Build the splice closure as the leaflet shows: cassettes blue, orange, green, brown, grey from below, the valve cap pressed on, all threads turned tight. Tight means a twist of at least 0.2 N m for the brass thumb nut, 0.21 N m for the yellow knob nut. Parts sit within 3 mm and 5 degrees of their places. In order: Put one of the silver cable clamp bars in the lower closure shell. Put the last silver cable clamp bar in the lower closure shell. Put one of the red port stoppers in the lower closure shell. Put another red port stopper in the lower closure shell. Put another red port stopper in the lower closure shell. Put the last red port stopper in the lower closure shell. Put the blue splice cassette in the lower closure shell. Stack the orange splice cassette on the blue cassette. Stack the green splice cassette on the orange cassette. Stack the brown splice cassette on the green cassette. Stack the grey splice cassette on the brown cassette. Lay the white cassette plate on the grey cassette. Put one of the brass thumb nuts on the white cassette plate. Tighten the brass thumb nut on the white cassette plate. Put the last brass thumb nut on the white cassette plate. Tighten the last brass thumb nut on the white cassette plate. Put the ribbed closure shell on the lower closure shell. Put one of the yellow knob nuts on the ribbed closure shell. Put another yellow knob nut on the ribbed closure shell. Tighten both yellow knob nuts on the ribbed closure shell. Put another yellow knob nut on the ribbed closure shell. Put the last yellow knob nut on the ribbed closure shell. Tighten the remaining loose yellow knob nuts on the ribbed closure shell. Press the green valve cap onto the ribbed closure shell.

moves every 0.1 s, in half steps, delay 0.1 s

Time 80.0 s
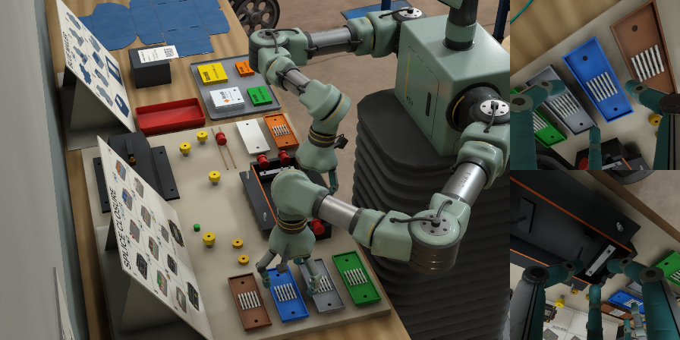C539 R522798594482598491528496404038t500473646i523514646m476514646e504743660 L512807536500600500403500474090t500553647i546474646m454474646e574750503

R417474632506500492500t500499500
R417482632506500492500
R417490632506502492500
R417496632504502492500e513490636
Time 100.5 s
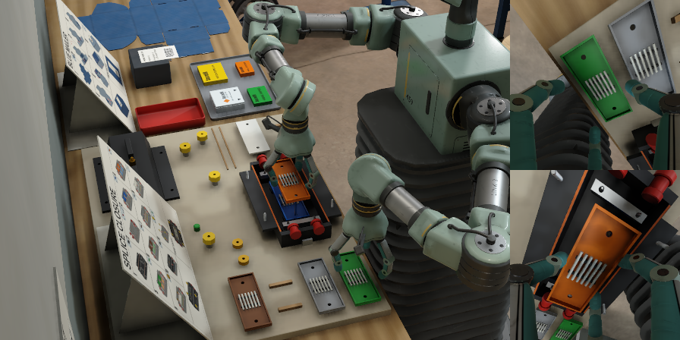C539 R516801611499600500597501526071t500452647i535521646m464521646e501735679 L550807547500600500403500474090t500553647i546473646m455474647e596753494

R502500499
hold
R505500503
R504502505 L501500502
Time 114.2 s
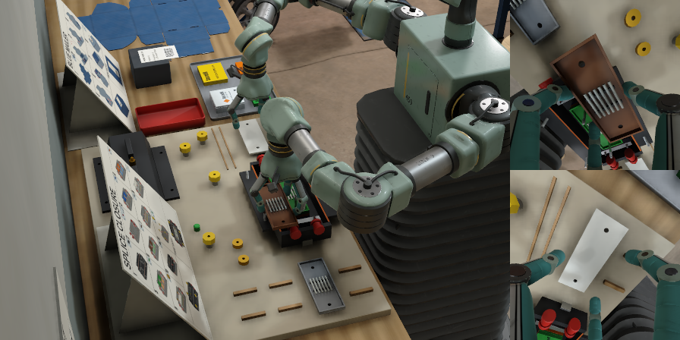C539 R494807679500600500597500526090t500447647i546527647m454527646e520738744 L511798592500600499403500474069t500548647i533479646m465479646e542749533

L536500610
L524500572
L515500535
L507498510
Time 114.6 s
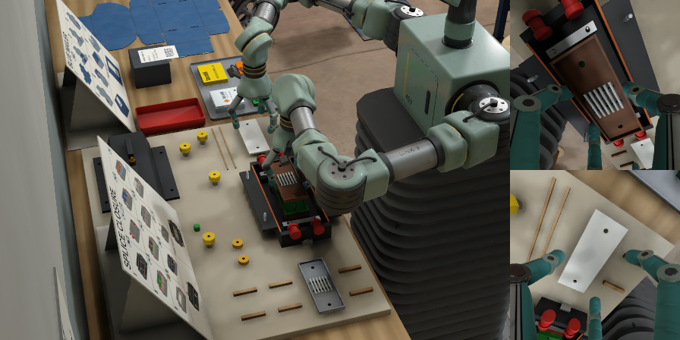C539 R494807679500600500597500526090t500447647i546527647m454527646e520738744 L516799611500600499403500474069t500548647i533479646m465479646e536751545

hold
hold
hold
L501502497499500503500
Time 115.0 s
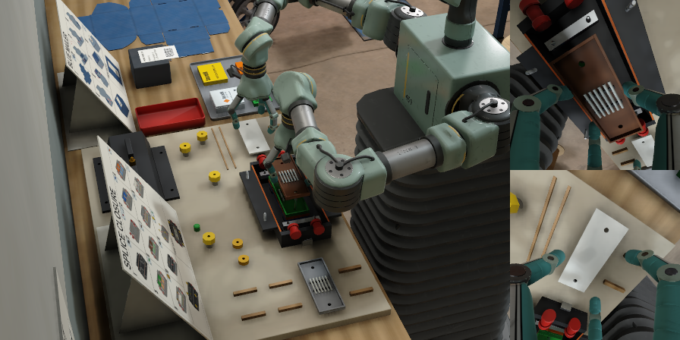C539 R494807679500600500597500526090t500447647i546527647m454527646e520738744 L517799611500600500403500474069t500548647i533479646m465479646e536751545

L503508497
L503512497499500503500
L503512497
hold
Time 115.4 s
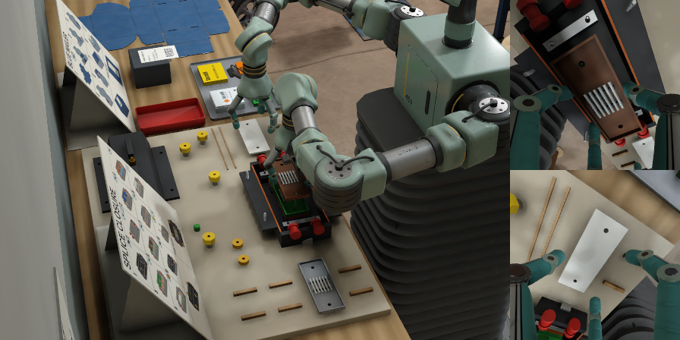C539 R494807679500600500597500526090t500447647i546527647m454527646e520738744 L516801611499600499403499474069t500548647i533479646m465479646e536752545

L502504499
hold
L501500497
hold
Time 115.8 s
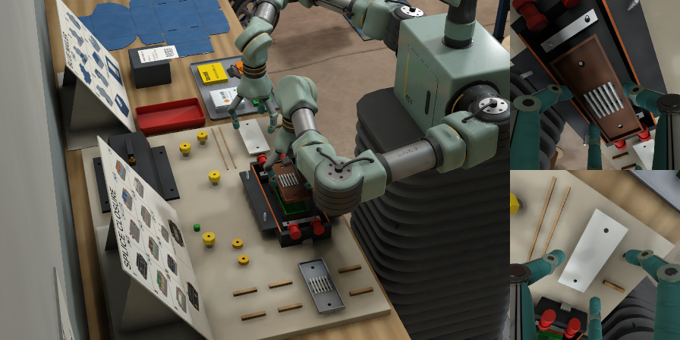C539 R494807679500600500597500526090t500447647i546527647m454527646e520738744 L516802611499600499403499474069t500548647i533479646m465479646e536752545

L503500497
hold
L504502501
L504512501
L502526499e503530501
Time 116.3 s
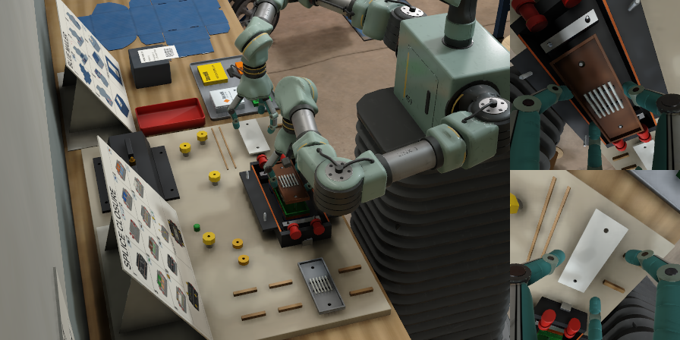C539 R494807679500600500597500526090t500447647i546527647m454527646e520738744 L516802611499600499403499474069t500548647i533480646m465479646e536753545

L501538497
L501538497
L502526499
Lt500489498i500507499m503505499
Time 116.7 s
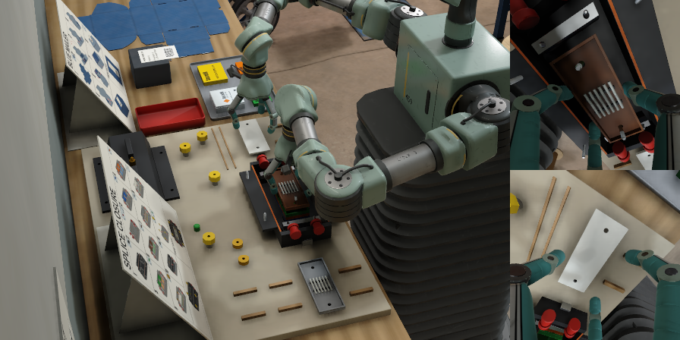C539 R494807679500600500597500526090t500447647i546527647m454527646e520738744 L516809611499600499403499474069t500548647i533480646m465479646e537759545

Lt500496500i500502500m501502500
L504498499t500501500i501500500m499500500
Lt500502500i502499500m497500500
Lt500503500i503499500m496499500
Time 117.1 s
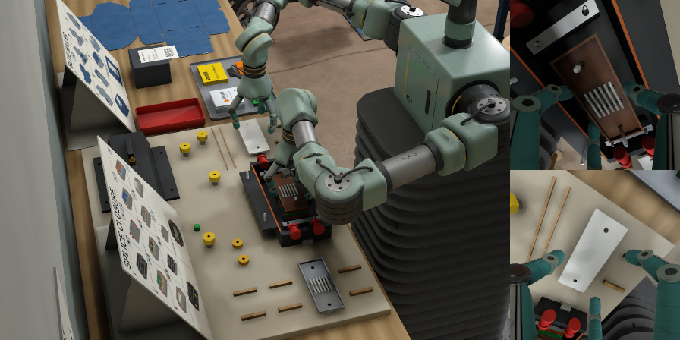C539 R494807679500600500597500526090t500447647i546527647m454527646e520738744 L517810611499600499403499474072t500550647i534479646m465478646e537759545

Lt500504500i504498500m495498500
Lt500507500i511495500m489495500
Lt500504500m492496501
Lt500499500
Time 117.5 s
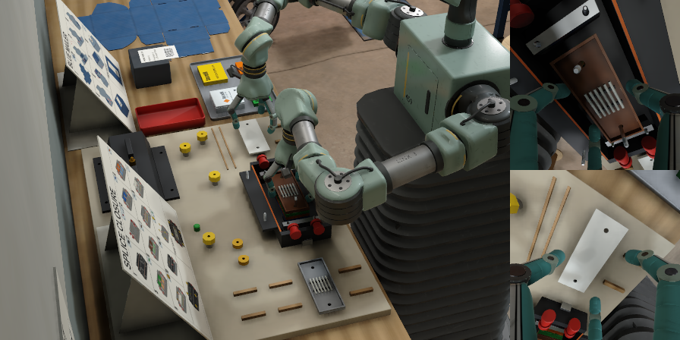C539 R494807679500600500597500526090t500447647i546527647m454527646e520738744 L517810611499600499403499474085t500556647i540476646m458475646e537759545

Li504499500
L502494499
L502480499
L502464499
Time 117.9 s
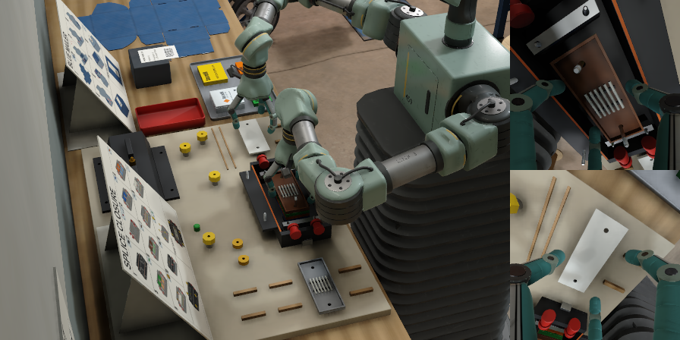C539 R494807679500600500597500526090t500447647i546527647m454527646e520738744 L517810611499600499403499474090t500554647i546474646m454473647e537759545

L504452499
L505450494
L510458465
L517470428
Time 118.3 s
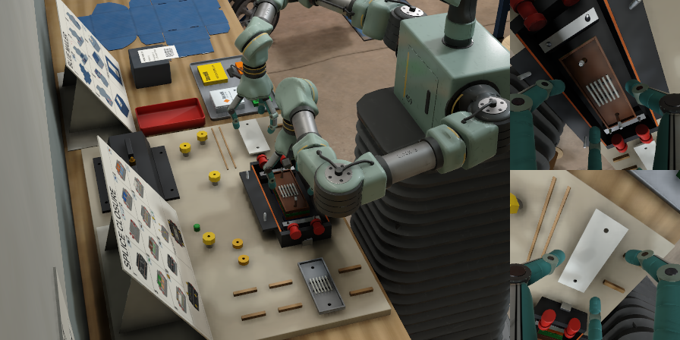C539 R494807679500600500597500526090t500447647i546527647m454527646e520738744 L517801610499600499403498474090t500553647i546474646m454473647e537753544

L526486387
L530498361
L535506349
L534508347
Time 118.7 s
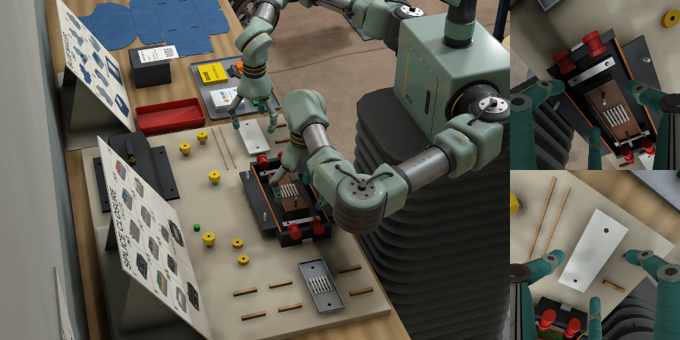C539 R494807679500600500597500526090t500447647i546527647m454527646e520738744 L521800591499600499403498474090t500553647i546474646m454473647e545751529

L535510349499500498500e613504392
L533514350
L533520350501500497500
L532526354
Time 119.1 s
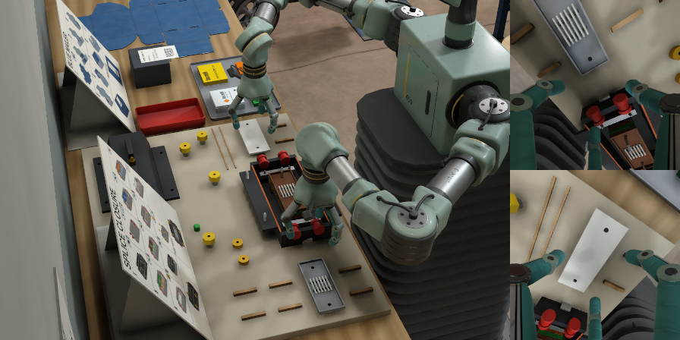C539 R494807679500600500597500526090t500447647i546527647m454527646e520738744 L526802563499600500403499474090t500553647i546474646m454473647e565751509

L527524377
L522520407
L513512448
hold
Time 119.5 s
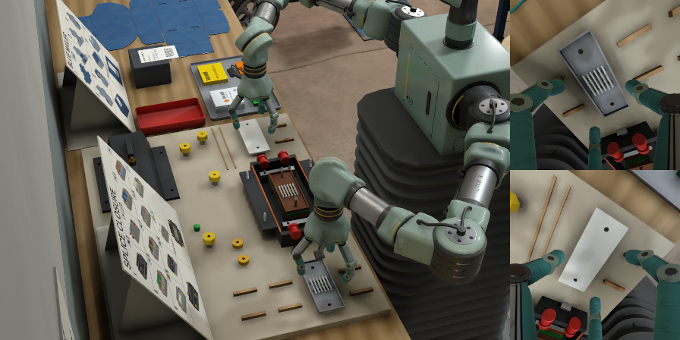C539 R494807679500600500597500526090t500447647i546527647m454527646e520738744 L531807541500600501403500474090t500553647i546474646m454473647e586752498

hold
hold
hold
hold
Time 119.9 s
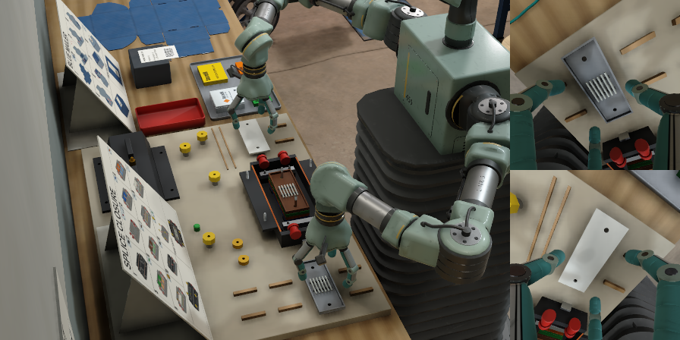C539 R494807679500600500597500526090t500447647i546527647m454527646e520738744 L531807541500600500403500474090t500553647i546474646m454473647e586752497

hold
L501496502
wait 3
L500520500
L500544500
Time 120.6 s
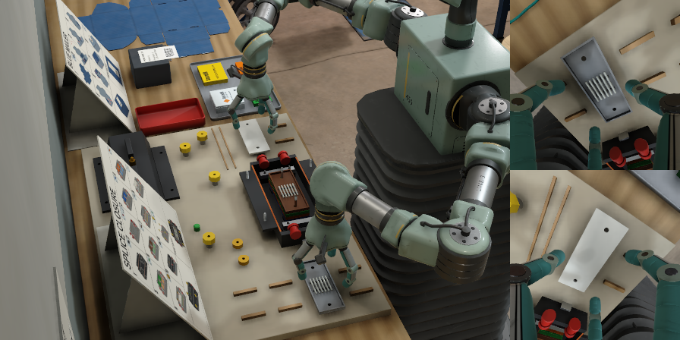C539 R494807679500600500597500526090t500447647i546527647m454527646e520738744 L531807541500600500403500474090t500553647i546474646m454473647e586752497

L502556499
L502550499t500496500i496502501m503502500
L502530499t500488500i489506501m510506500
Lt500488500
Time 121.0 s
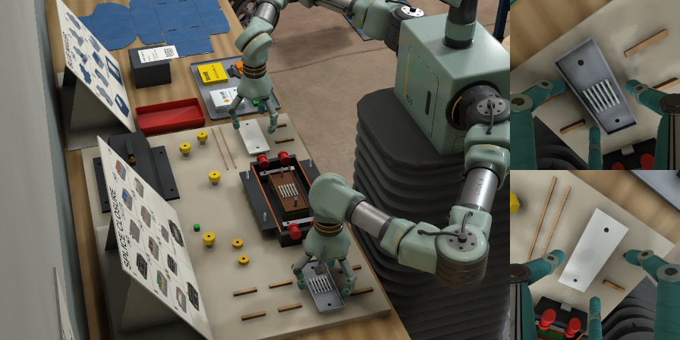C539 R494807679500600500597500526090t500447647i546527647m454527646e520738744 L531816541500600500403500474087t500551647i544475647m456474647e586757498

L503502501t500489500i490505500m510506500
Lt500497499i499502499m502503499
Lt500493498i495506498m505506498
Lt500490497i491509497m509508497
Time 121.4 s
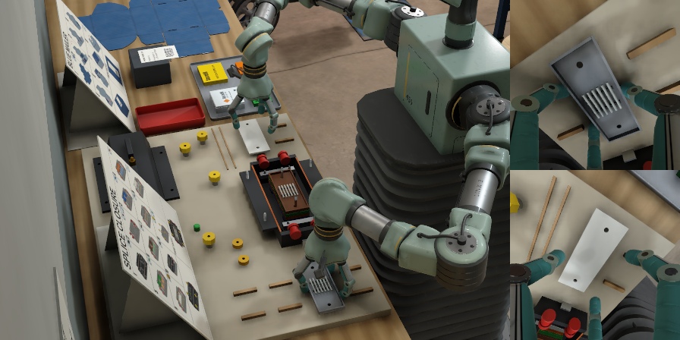C539 R494807679500600500597500526090t500447647i546527647m454527646e520738744 L531817541500600500403500474074t500547647i538477647m462477647e586757498

Lt500489498i491508498
Lt500486498i490509498m510509498
Li492510498m506509499
L503494501t500487499i493510498
L501482502
L500464506i494511498
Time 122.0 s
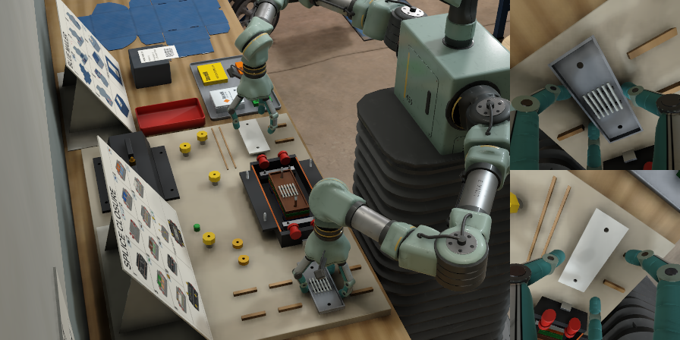C539 R494807679500600500597500526090t500447647i546527647m454527646e520738744 L531817541500600500403500474070t500547647i535478646m465478646e586757498

L494444529
L489430560i495511498m504509499
L482424598
L476426627
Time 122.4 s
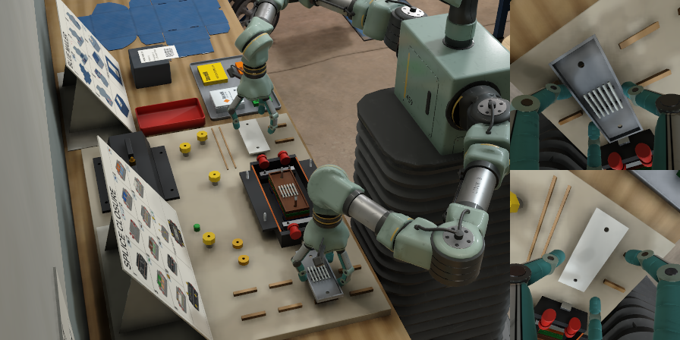C539 R494807679500600500597500526090t500447647i546527647m454527646e520738744 L530810545500600500403500474070t500548647i535479646m466478646e583754499

L471442645
L470460654i495510498m503509498
L471480656
L471490657
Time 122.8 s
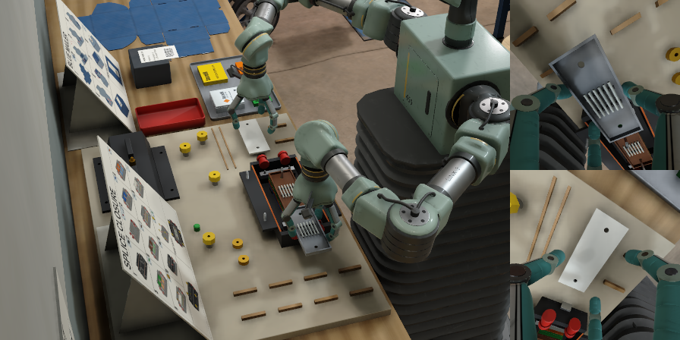C539 R494807679500600500597500526090t500447647i546527647m454527646e520738744 L524798573500600500403500474070t500548647i535479646m465479646e556749516

L471498657i490507498m509506498
L472500653
L477502630
L483502600i494507498m507509498e450512591
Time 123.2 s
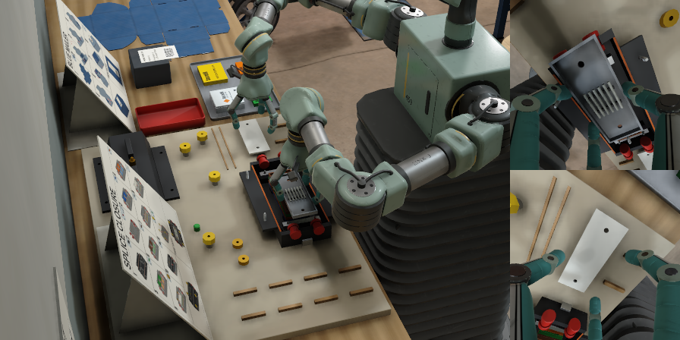C539 R494807679500600500597500526090t500447647i546527647m454527646e520738744 L518798601500600499403500474067t500547647i531479646m468477646e539750538

L492500557
Li496508499m506511498
hold
hold
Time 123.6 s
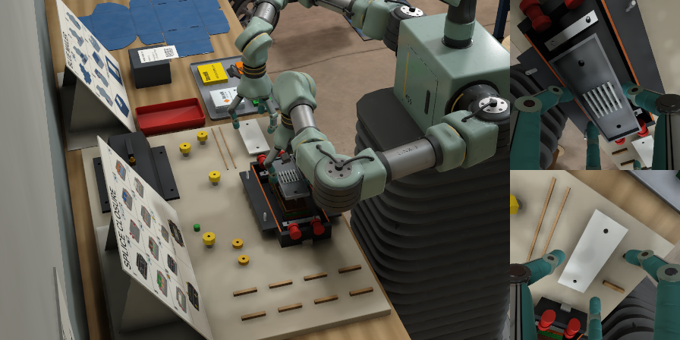C539 R494807679500600500597500526090t500447647i546527647m454527646e520738744 L516799611500600500403500474067t500547647i531479646m468478646e536751545

hold
Li497508498m505511498
hold
hold
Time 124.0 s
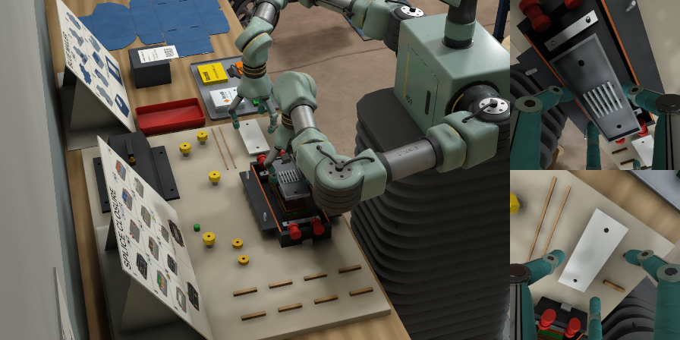C539 R494807679500600500597500526090t500447647i546527647m454527646e520738744 L516799611500600500403500474067t500547647i531479646m468478646e536751545

L503498497
hold
Li499508499m504511498
hold
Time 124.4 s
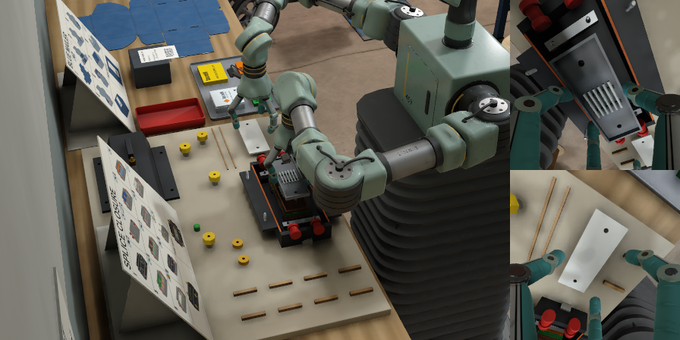C539 R494807679500600500597500526090t500447647i546527647m454527646e520738744 L516799611500600500403500474067t500548647i531479646m467478646e536751545

hold
L502502499499498503500
L502508499
L502512499499498503500
L502512499
L502508499i500508499m503512498
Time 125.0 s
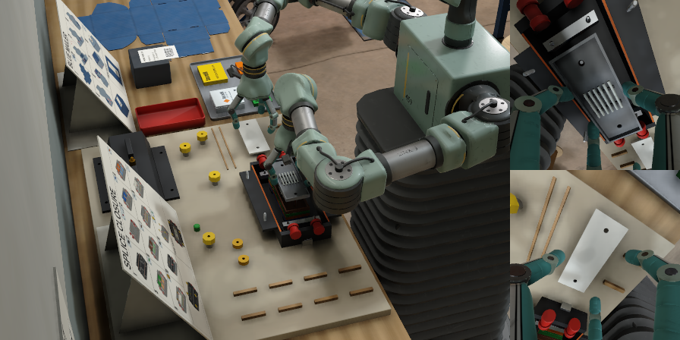C539 R494807679500600500597500526090t500447647i546527647m454527646e520738744 L516801611499600499404499473067t500548647i531479646m467478646e536753545

L503504501
L500500500
L501500497
hold
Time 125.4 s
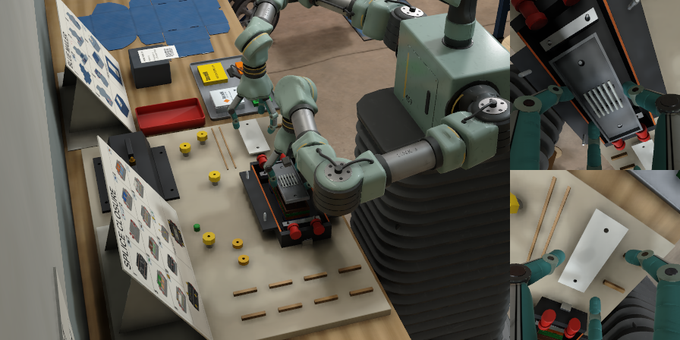C539 R494807679500600500597500526090t500447647i546527647m454527646e520738744 L516802611499600499404499473067t500548647i532480646m467479646e536753545

R502502499 L503500495
R501522497 L503500497
R503542495e491518490 L504500499i500509499m504511498
R503554495e491520490 L503508501
R503550497t500504500i496498500m504498500e490522488 L502518499
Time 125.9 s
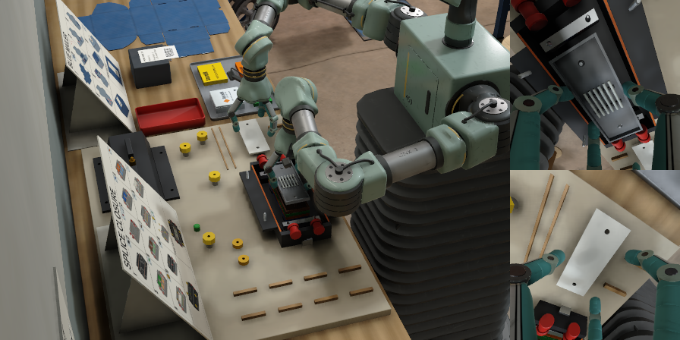C539 R494812679500600500597500526090t500447647i546527647m454527646e519740743 L516802611499600499404498473067t500548647i532480646m467479646e536754545

R504532499t500512500i490494500m510494500 L502526499
Rt500512500i490494500m510494500 L501524497
Rt500511500i490494500m510494500 L502520499
Rt500503499i498497499m502497499 Lt500489498i499504500m504506499
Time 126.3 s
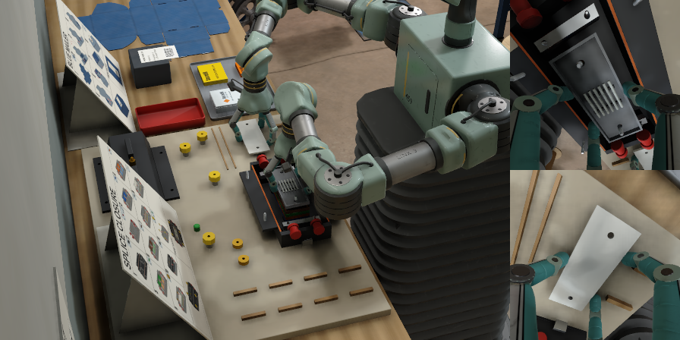C539 R494818679500600500597500526077t500453647i540524647m460524647e518742743 L516806611499600499404499473067t500548647i532480646m467479646e536756545

Rt500507499i494494499m506494499 Lt500496500i500502500m501503500
Rt500510498i491492498m509492498 Lt500501500i501500500m499500500
Rt500511498i492492498 Lt500502500i502500500m498500500
R502498499t500515497i491491498m509490498 Lt500503500i503499500m497499500
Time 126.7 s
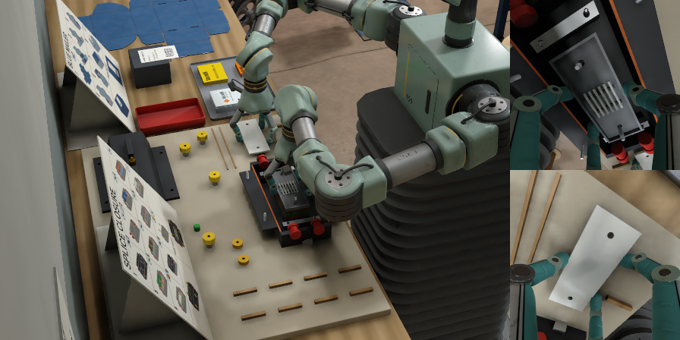C539 R494818679500600500597500526072t500453647i536522646m464523646e518742743 L516808611499600499404498473069t500549647i532479646m467478646e536757545

Rt500514498i492491498 Lt500504500i505498500m496499500
Rt500513498i493491498 Lt500507500i514494500m487495500
Lt500504499m486495500
Ri494490498m507489498 Lt500499500i509497501m491497501
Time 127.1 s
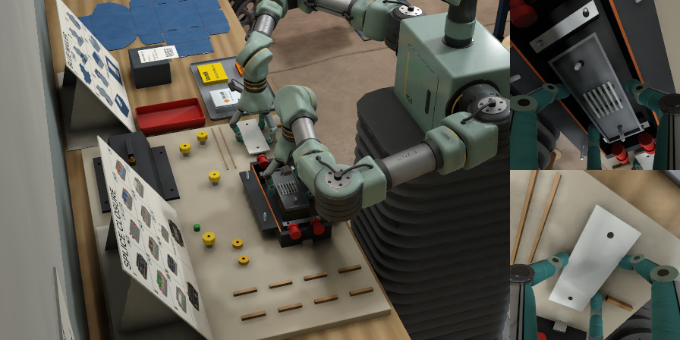C539 R494818679500600500597500526071t500454647i535522646m465523646e518742743 L516808611499600499404498473089t500556647i543474646m456474646e536757545

Lt500497500m497499501
R502496499 L504494499m501501500
R502482499i495490498m506489498 L504484499
R503466495 L504470499
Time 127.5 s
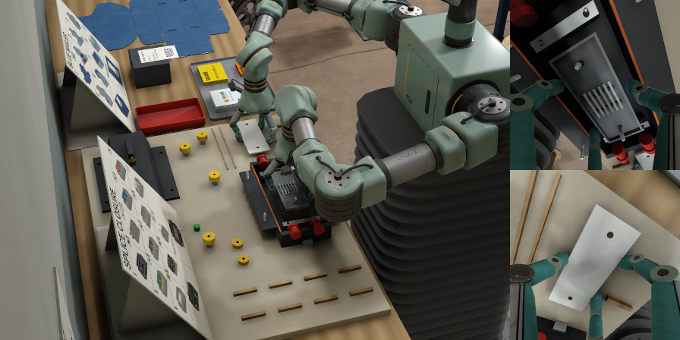C539 R494817679500600500597500526071t500453647i535522646m465522646e519742743 L516807611499600499404499473091t500553647i546473647m454473647e536757545

R509448476 L502462499
R519436452 L501460496
R528430422i496490499m505489498 L492462480500502500500
R534428400 L478466455500504500500t500496500i497502500m504502500
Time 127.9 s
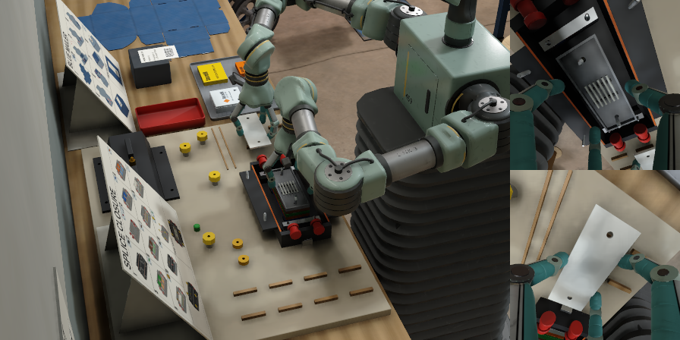C539 R496809674500600500597500526071t500453647i535522646m464522646e517739741 L516801611499600499404498473090t500553647i546473647m454474646e536753545

R539438381 L457478423500508500500t500489500i490506500m511506500
R543452374 L442488401500510500500t500489500i490506500
R546470371 L434496387500512500500t500488500i490506500m510506500e534490441
R545484369 L432500383502512499500t500488500i489506500m510506500e532494448
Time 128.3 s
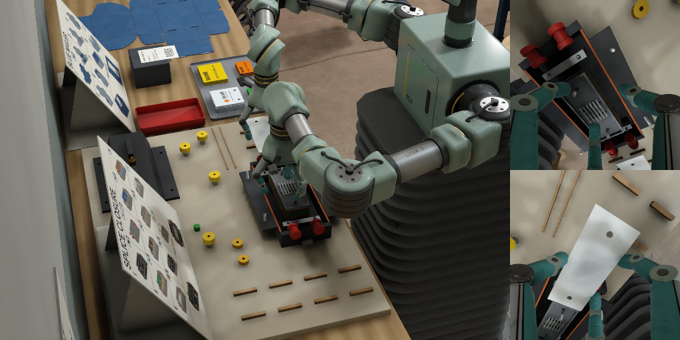C539 R502799653500600500597500526071t500453647i536521646m464521646e509733725 L508798597499600499402499478070t500543647i538478647m463479646e540748537

R547494368 L432508383500512500500t500487500i489506500m510506500
R547498368 L431516383500512500500t500498499i495503499m503502500
R546502371 L434530388500512500500t500495498i494503498m505503498
R543504376 L439540397500512500500t500497500i497502500m502502500
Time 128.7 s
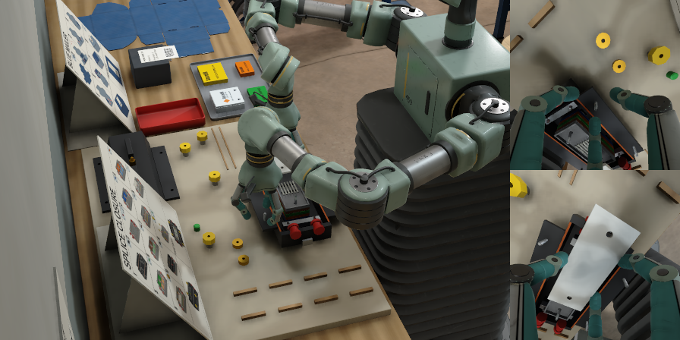C539 R511798627500600500597500526071t500453647i536521646m464521646e501733695 L493801574500600500401500486048t500532646i528484646m472484646e546747527

R537504396 L453540416500510500500t500497500i497502500m503502500
R528502422 L467534439498508501500t500495499i494504498m506504498
R516498457 L482518468t500499500i499501500m502501500
L492506488t500498500i498501500m502501500
